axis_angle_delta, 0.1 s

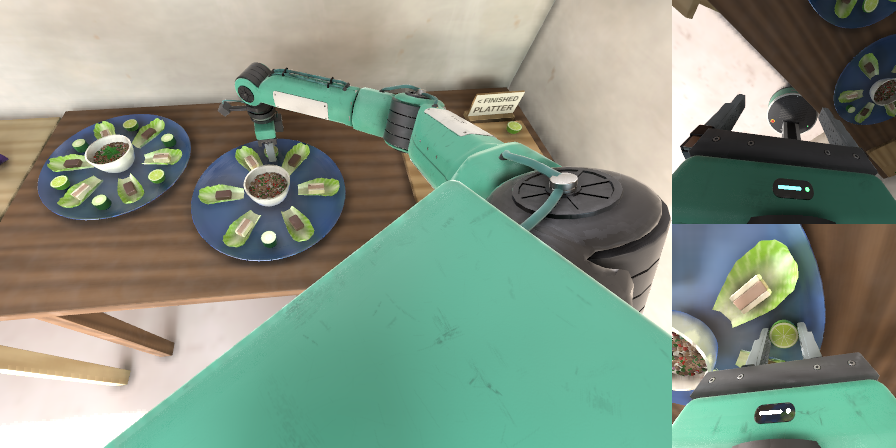R 711 -312 21, 0 0 -100, 87 -49 0, 40. L 609 203 350, 0 0 -100, 0 -100 0, 110. Head -40 58. Camera 109 -45 642, 40 -34 -85, -64 -77 0

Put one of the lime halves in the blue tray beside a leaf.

right position: -0.1 -0.1 0.1; gripper: 3.8
left position: 0.0 0.0 0.0
